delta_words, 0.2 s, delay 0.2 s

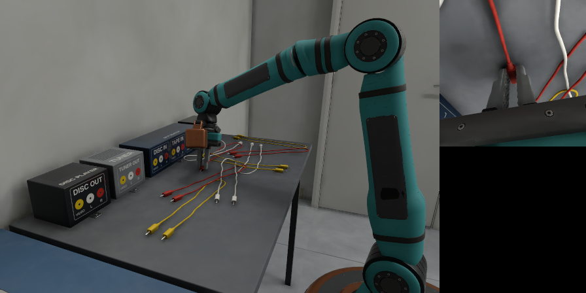R -59 381 999, -8 96 -26, 97 1 -26, 12. Camera 1198, 0 29 96, 100 -1 0

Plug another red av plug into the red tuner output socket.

R left 15 up 63 near 18 tipaway 1 cw 11 close 12
